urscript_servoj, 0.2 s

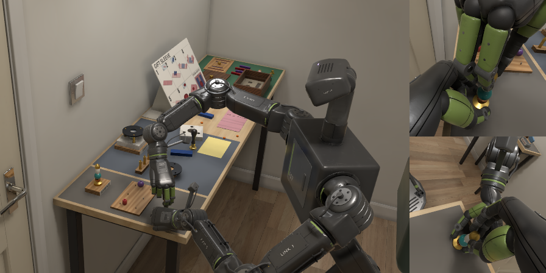R joints 95 47 -107 88 131 -62 -73, 466 -172 81, -2 0 -100, -17 98 0, 10, tips 15 34 124, 23 61 125, 6 59 125, -10 41 57, -21 40 52. L joints 52 14 -77 91 33 -37 82, 468 -166 13, -16 -69 -70, -97 25 -3, 14, tips 17 -27 124, 15 -66 125, 6 -45 63, -10 -43 56, -22 -42 51. Torso joints 421. Base. Camera 622 1174 1094, -17 -85 -49, -99 15 8
servoj([1.6623, 0.8228, -1.8762, 1.5409, 2.2798, -1.0839, -1.2746]) # right
rq_move(228) # right
set_thumb([0.015, 0.034, 0.124]) # right
set_index([0.023, 0.061, 0.125]) # right
set_middle([0.006, 0.059, 0.125]) # right
set_ring([-0.010, 0.041, 0.057]) # right
set_little([-0.021, 0.040, 0.052]) # right
servoj([0.9094, 0.2500, -1.3498, 1.5800, 0.5775, -0.6489, 1.4370]) # left
rq_move(219) # left
set_thumb([0.017, -0.027, 0.124]) # left
set_index([0.015, -0.066, 0.125]) # left
set_middle([0.006, -0.045, 0.063]) # left
set_ring([-0.010, -0.043, 0.056]) # left
set_little([-0.022, -0.042, 0.051]) # left
set_torso([0.421])
set_base([0.000, 0.000, 0.0000])

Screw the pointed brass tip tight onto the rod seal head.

servoj([1.7740, 0.9256, -2.0111, 1.7484, 2.1332, -0.7677, -0.8141]) # right
rq_move(255) # right
set_thumb([0.017, 0.044, 0.121]) # right
set_index([0.023, 0.055, 0.124]) # right
set_middle([0.006, 0.055, 0.124]) # right
servoj([0.9094, 0.2498, -1.3497, 1.5821, 0.5764, -0.6540, 1.4387]) # left
rq_move(255) # left
set_thumb([0.015, -0.037, 0.122]) # left
set_index([0.016, -0.055, 0.122]) # left
set_middle([0.006, -0.044, 0.062]) # left
set_ring([-0.010, -0.043, 0.055]) # left
set_little([-0.021, -0.041, 0.052]) # left
set_torso([0.419])
set_base([0.000, 0.000, -0.0002])
